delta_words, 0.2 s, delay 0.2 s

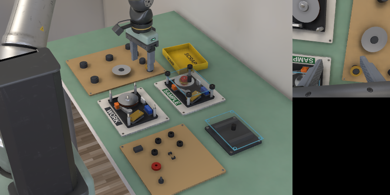R -25 772 1222, 0 100 0, -63 0 78, 74. Base. Camera 1657, -1 60 80, 100 2 0

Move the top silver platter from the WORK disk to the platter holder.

R left 37 down 6 near 105 close 1
